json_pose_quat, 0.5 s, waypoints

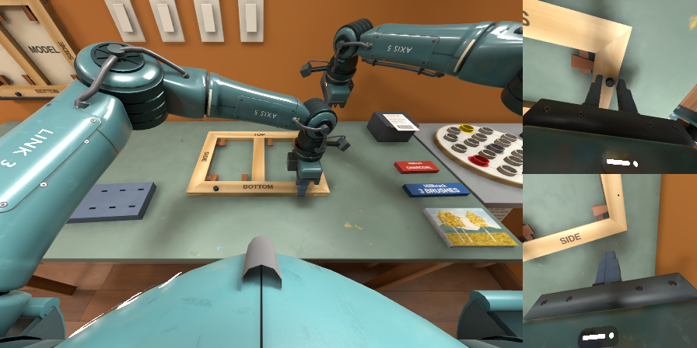R 629 -198 936, 24 0 -97, 97 0 24, 0. L 417 -110 833, -1 -2 -100, -100 1 1, 26. Base. Head 0 47. Camera 109 0 1217, 68 0 -73, 0 -100 0
{"right": {"position": [0.629, -0.198, 0.936], "rotation": [0.087, 0.702, 0.702, 0.084], "gripper": 0.000}, "left": {"position": [0.417, -0.110, 0.833], "rotation": [0.007, 0.704, -0.711, 0.004], "gripper": 0.026}, "base": [0.000, 0.000, 0.000], "head": [0.000, 0.822]}

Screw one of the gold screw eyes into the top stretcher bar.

{"left": {"position": [0.416, -0.092, 0.863]}}
